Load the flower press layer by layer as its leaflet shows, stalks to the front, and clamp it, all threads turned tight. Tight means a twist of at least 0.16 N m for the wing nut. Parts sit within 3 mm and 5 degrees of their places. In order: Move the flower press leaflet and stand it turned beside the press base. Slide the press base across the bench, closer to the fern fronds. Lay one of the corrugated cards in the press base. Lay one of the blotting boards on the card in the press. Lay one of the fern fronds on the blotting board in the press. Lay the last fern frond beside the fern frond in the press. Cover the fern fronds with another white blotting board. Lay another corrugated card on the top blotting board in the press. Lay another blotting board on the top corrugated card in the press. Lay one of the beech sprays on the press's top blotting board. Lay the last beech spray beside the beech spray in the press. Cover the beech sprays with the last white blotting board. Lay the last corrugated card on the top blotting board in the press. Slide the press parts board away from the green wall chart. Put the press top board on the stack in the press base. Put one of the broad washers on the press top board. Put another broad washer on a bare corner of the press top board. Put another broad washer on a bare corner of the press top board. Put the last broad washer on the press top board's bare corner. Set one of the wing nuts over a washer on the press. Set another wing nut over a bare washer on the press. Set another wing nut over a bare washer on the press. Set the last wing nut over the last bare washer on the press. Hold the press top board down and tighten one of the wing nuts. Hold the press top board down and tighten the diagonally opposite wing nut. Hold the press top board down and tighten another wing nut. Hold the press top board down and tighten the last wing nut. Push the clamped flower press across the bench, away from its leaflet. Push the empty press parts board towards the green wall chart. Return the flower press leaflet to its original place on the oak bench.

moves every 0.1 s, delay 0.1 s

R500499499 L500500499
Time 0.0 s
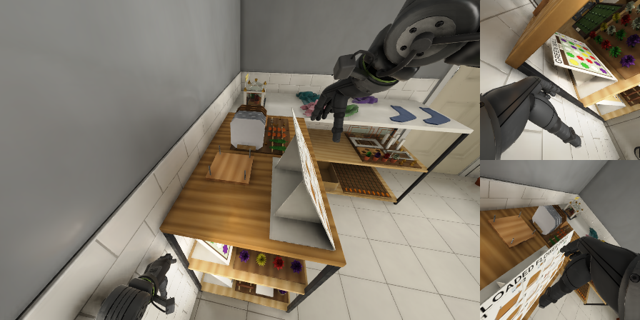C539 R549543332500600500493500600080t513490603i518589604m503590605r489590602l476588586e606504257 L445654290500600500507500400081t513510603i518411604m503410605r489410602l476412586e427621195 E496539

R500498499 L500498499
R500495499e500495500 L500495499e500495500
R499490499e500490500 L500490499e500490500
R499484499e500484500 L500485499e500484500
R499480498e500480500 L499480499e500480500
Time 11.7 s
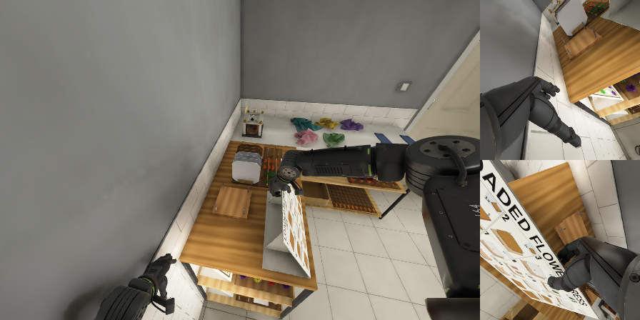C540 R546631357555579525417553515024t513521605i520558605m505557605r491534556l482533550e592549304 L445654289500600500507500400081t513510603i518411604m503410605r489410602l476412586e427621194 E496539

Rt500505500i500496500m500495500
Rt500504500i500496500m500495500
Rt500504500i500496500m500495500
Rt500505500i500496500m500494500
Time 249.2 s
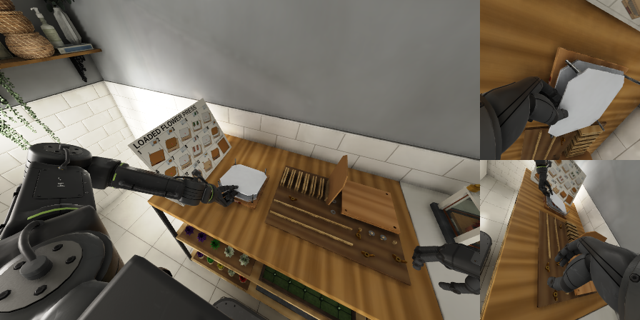C543 R605605272500600500447500585030t513518605i519561605m505560606r491534555l482533550e621559179 L497631348583513554511401507000t512467604i519457605m503459605r492464547l482465543e403564311 E526543

Lt500501500i500499500m500499500
Lt500501500i500499500
Lt500501500i500498500m499498500
Lt500502500i500497500m499498500
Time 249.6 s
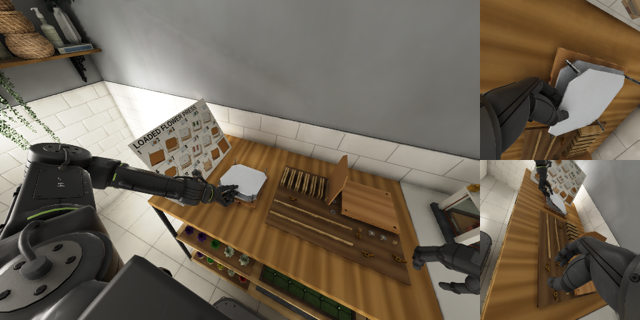C543 R605605272500600500447500585030t513518605i519561605m505560606r491534555l482533550e621559179 L497631348583513554511401507001t512470604i519455605m503457605r492464547l482465543e403564311 E526543

Lt500505500i500495500m499493500r500501501l500500501
Li500495500m501493500r500500503l500501503
Lt501502500i501496501m501494500r500501504
Li501497501m502496500l501502504
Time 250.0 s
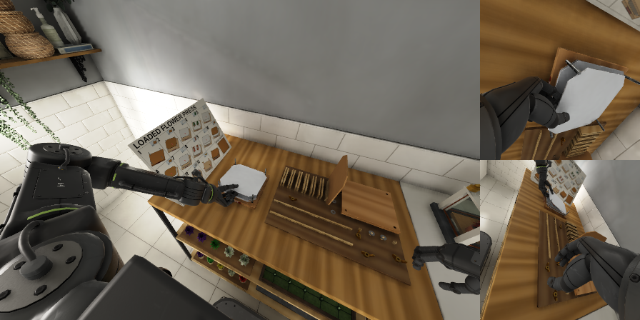C543 R605605272500600500447500585030t513518605i519561605m505560606r491534555l482533550e621559179 L497631348583513554511401507011t512474604i519450605m503451605r492464550l482466545e403564311 E526543

L499500499499500500500r500502504l500500503
L499500499494500502500m502496501
L498500498489500505500m502495501r500501503l500500501
L498500497485500508500l500500501
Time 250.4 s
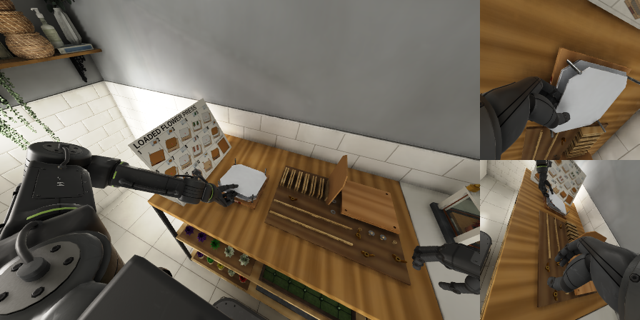C543 R605605272500600500447500585030t513518605i519561605m505560606r491534555l482533550e621559179 L497631347582518554513402513012t513473604i520448606m505450604r492466554l482466548e403563312 E526543

L498500496482500509500m502496501r500500502e508486509
L498499495482500509500m502496502e508489508
L497499493484500507500m501499501e506491506
L496499489490500505500m499502500l501501501
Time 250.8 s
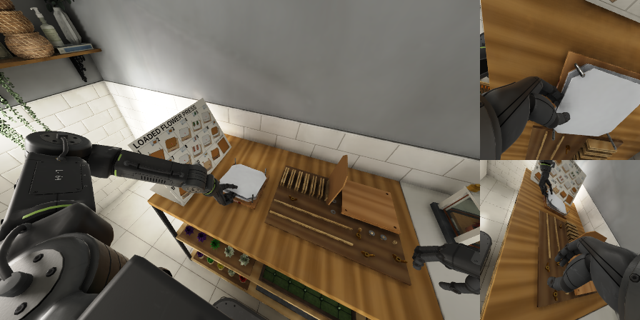C543 R605605272500600500447500585030t513518605i519561605m505560606r491534555l482533550e621559179 L496632345579537548523409533014t513473604i520448606m507445606r492466556l481466549e405558314 E526543

L494499486495500502500
L494499486
L494500488
L496501492
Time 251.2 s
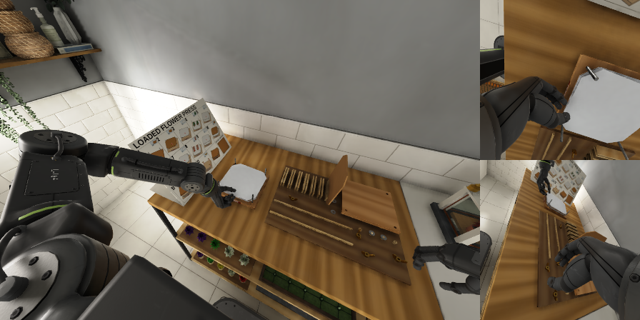C543 R605605272500600500447500585030t513518605i519561605m505560606r491534555l482533550e621559179 L494632341579541546525410537013t513473604i520448606m506448606r492466556l482467550e403558312 E526543

hold
hold
hold
L498496497
L497493495
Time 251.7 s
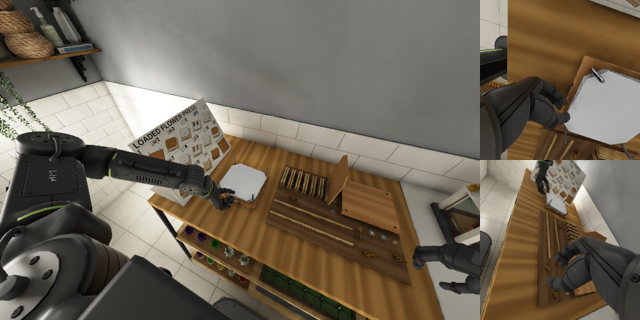C543 R605605272500600500447500585030t513518605i519561605m505560606r491534555l482533550e621559179 L493632340579541546525411537013t513473604i520448606m506448606r492466556l482467550e403558312 E526543

L497490494
L497490493
L497490493
L497491493
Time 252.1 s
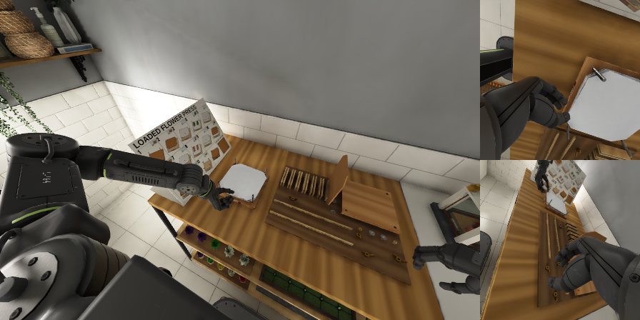C543 R605605272500600500447500585030t513518605i519561605m505560606r491534555l482533550e621559179 L492629338579541546525411537013t513473604i520448606m506448606r492466556l482467550e400557309 E526543

L497494496
hold
L499499499
hold
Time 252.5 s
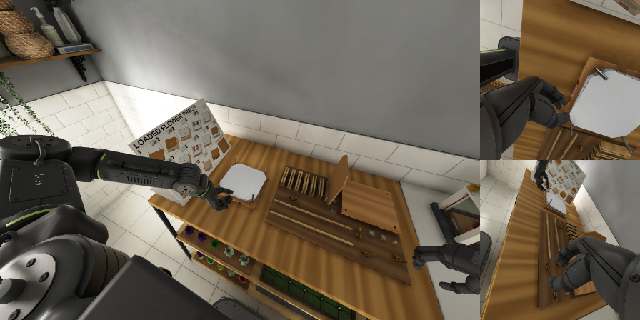C543 R605605272500600500447500585030t513518605i519561605m505560606r491534555l482533550e621559179 L492627337579541546525411537013t513473604i520448606m506448606r492466556l482467550e399557308 E526543

hold
Lt504499500i500496500
Lt522490498i502480501m500490503r500500504l500500501
Lt538474487i503454493m500463503r499494526l500501511
Lt538460474i502444482m499439492r495460545l494482534
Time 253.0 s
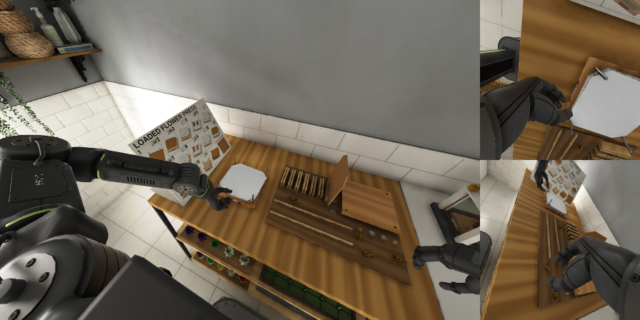C543 R605605272500600500447500585030t513518605i519561605m505560606r491534555l482533550e621559179 L492627337579541546525411537021t534465603i522427607m506435609r491467563l482468553e399557308 E526543

Lt519454464i500456478m498442483r494423529l484448532
Lt499461468i500476482m498459476r495422503l483432510
Lt492477480i500490491m499482485l487450492
Lt495493494i499499500m499494494l496483492
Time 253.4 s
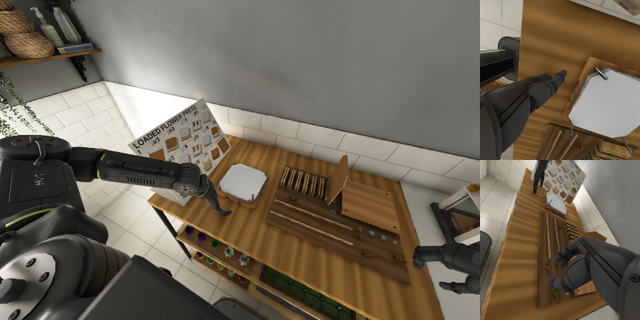C543 R605605272500600500447500585030t513518605i519561605m505560606r491534555l482533550e621559179 L492627337579541546525411537024t553416563i522382584m504376591r486386590l466405579e399557308 E526543

Lt497506505i494519515m499511507r500503502l499497497
Lt494518511i491546524m499556513r502541514l502517509
Lt484529511i494566518m501583488r505575496l510546506
Lt475537502i498559506m502570466r505571468l515561482
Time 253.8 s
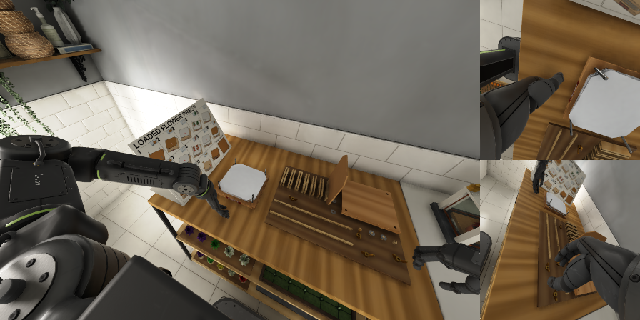C543 R605605272500600500447500585030t513518605i519561605m505560606r491534555l482533550e621559179 L492627337579541546525411537000t543430574i514423607m503430603r488425601l468422587e399557308 E526543

Lt476531495i500536498m502534463r503541455l513546465
Lt484521496m501508481l508519470
Lt492510498
Lt495503498m500500495l501500495
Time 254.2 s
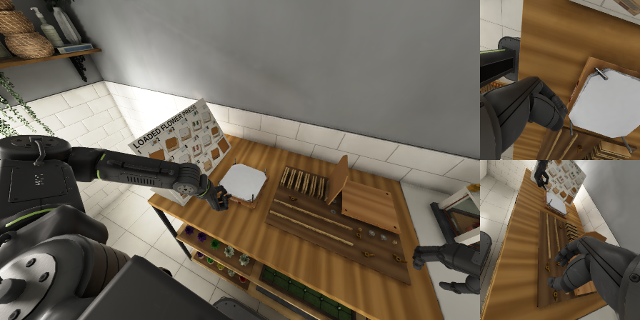C543 R605605272500600500447500585030t513518605i519561605m505560606r491534555l482533550e621559179 L492627337579541546525411537000t520462570i514457605m505464566r491466556l481468554e399557308 E526543

L501497500499499500500t498501498i500502499
L504492501496496501500
L508484503491490501500t499500498
L514476504485484501500i500501500
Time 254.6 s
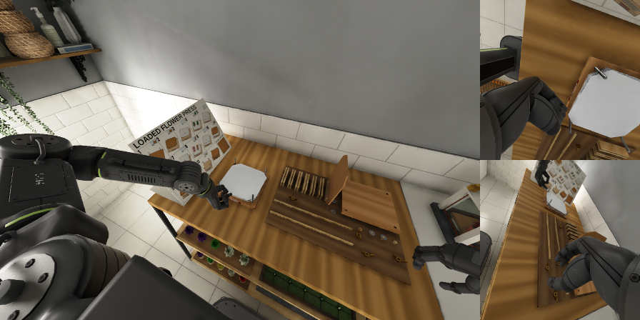C543 R605605272500600500447500585030t513518605i519561605m505560606r491534555l482533550e621559179 L493625337576544548523413543000t518462568i514460604m505463562r491466556l482468551e401556310 E526543

L518468506481479502500i500502500
L521463507478475502500i500501500
L522461508477474502500
L523461508476474502500i500499500e528477520
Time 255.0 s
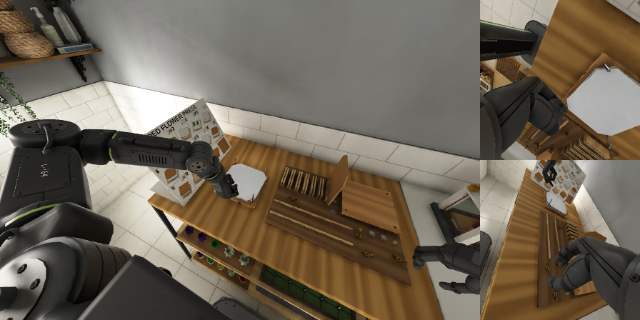C543 R605605272500600500447500585030t513518605i519561605m505560606r491534555l482533550e621559179 L499613340559559555509428568000t517462567i515460604m505463562r491466556l482468551e408551316 E526543

L523461509476474502500
L523462510477473502500
L522469510477473502500
L522481510477474502500
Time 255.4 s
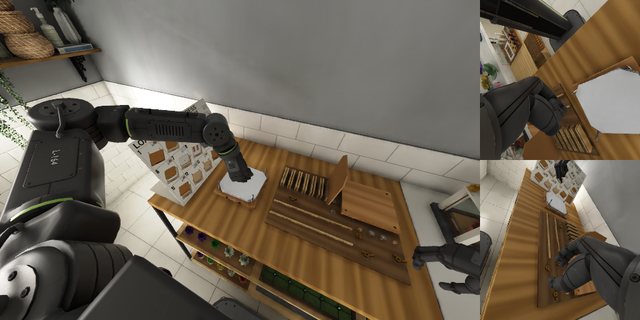C543 R605605272500600500447500585030t513518605i519561605m505560606r491534555l482533550e621559179 L507601344539576551484451586000t517463567i515462604m505463562r491466556l482468551e418544323 E526543

L521498510476474502500
L521515511476474502500
L521526511477473502500e531509514
L521532511477473502500
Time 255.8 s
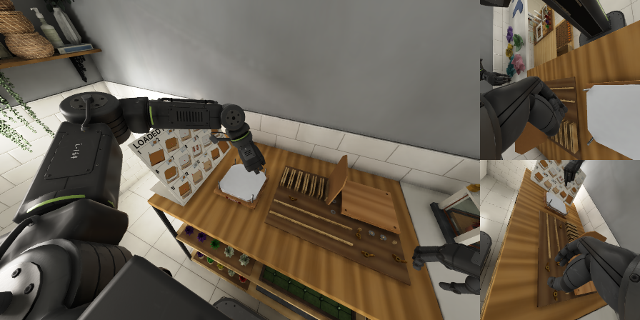C543 R605605272500600500447500585030t513518605i519561605m505560606r491534555l482533550e621559179 L514604348522591535456477587000t517463567i515462604m505463562r491466556l482468551e429545328 E526543

L521534511477473502500
L520536511477474502500
L519536512478474502500
L518535511479475502500
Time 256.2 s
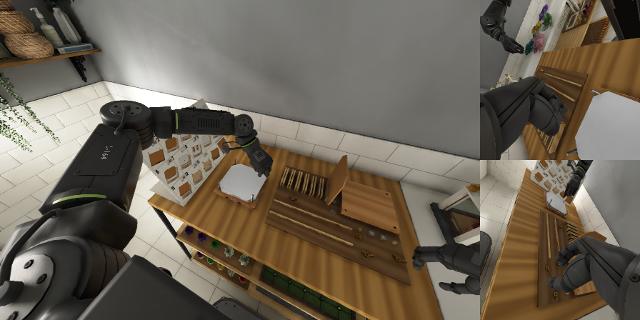C543 R605605272500600500447500585030t513518605i519561605m505560606r491534555l482533550e621559179 L522617351511599512430499571000t517463567i515462604m505463562r491466556l482468551e440553332 E526543

L515530510482478501500
L511522507487484501500
L506514504492490500500e511511501
L502507501497495500500e507502501
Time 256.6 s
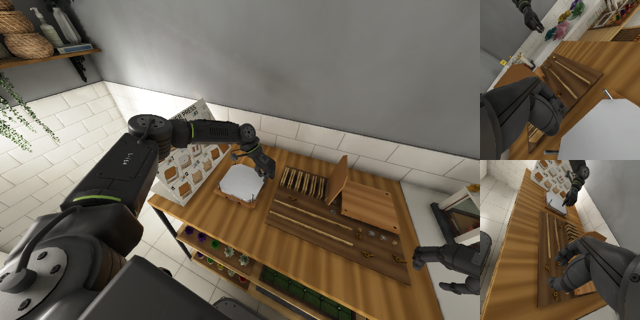C543 R605605272500600500447500585030t513518605i519561605m505560606r491534555l482533550e621559179 L527626353508600495416509554000t517463567i515462604m505463562r491466556l482468551e446560333 E526543

Le502499500
hold
hold
hold
hold
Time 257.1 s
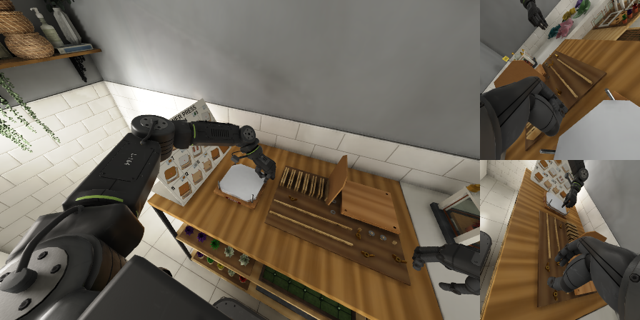C543 R605605272500600500447500585030t513518605i519561605m505560606r491534555l482533550e621559179 L527627354508600495415510552000t517463567i515462604m505463562r491466556l482468551e447560333 E526543

L499508500
L498517501
L498523501
L498523501500499499500
L498516501
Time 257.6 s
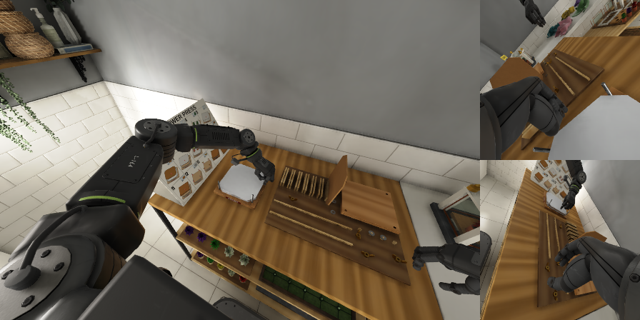C543 R605605272500600500447500585030t513518605i519561605m505560606r491534555l482533550e621559179 L527632354508600495415510552000t517463567i515462604m505463562r491466556l482468551e448564332 E526543

L496509501
L495503501
L494501501
L494500501
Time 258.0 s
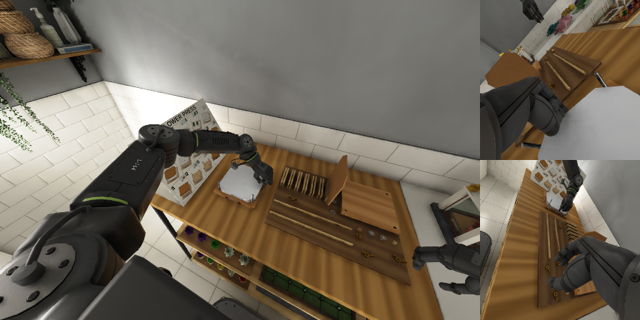C543 R605605272500600500447500585030t513518605i519561605m505560606r491534555l482533550e621559179 L526636355509599495415510551000t517463567i515462604m505463562r491466556l482468551e447566332 E526543

L495499501
L498499500
L501497499
L503491498
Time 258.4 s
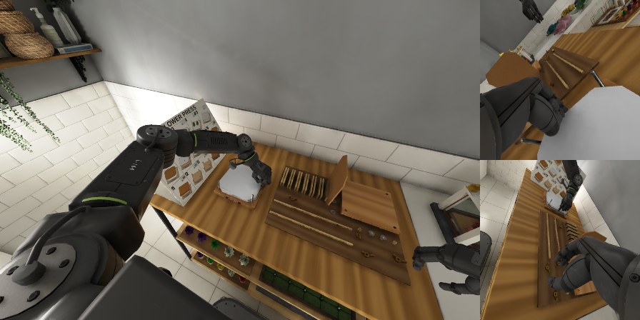C543 R605605272500600500447500585030t513518605i519561605m505560606r491534555l482533550e621559179 L525636355509599495415510551000t517463567i515462604m505463562r491466556l482468551e447566332 E526543

L504483497
L503476497e500483502
L501474498e499484502
L500481499
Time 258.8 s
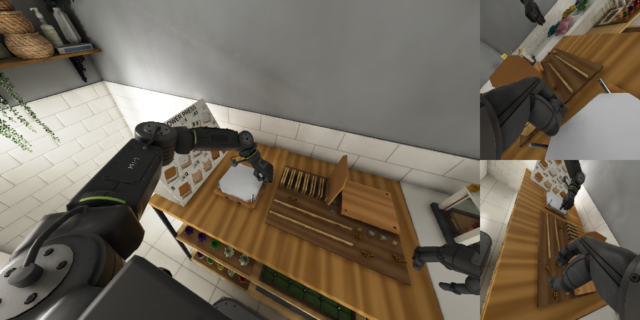C543 R605605272500600500447500585030t513518605i519561605m505560606r491534555l482533550e621559179 L526630355509599495415510551000t517463567i515462604m505463562r491466556l482468551e446561333 E526543

L499490499
hold
hold
hold
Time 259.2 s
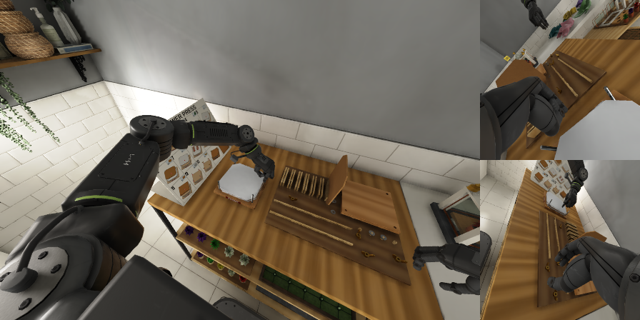C543 R605605272500600500447500585030t513518605i519561605m505560606r491534555l482533550e621559179 L526626354509599495415510551000t517463567i515462604m505463562r491466556l482468551e446560333 E526543

L497494500500499500500
L493487502500497500500
L481482507500491500500
L467482514500484500500
L450487522500476500500e452487488
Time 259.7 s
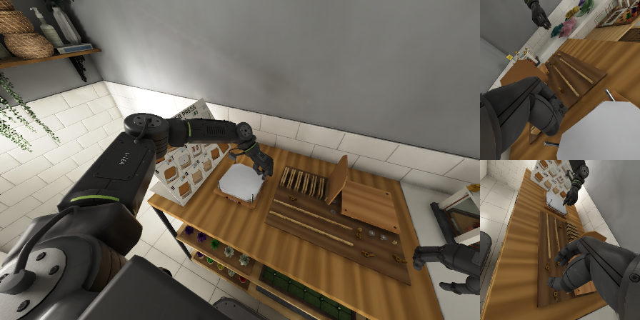C543 R605605272500600500447500585030t513518605i519561605m505560606r491534555l482533550e621559179 L522622356509600496411510545000t517463567i515462604m505463562r491466556l482468551e438557331 E526543

Re502497502 L437494528500470500500e447488483
L431498531500466500500
L430500531500465500500
L437505528500468500500
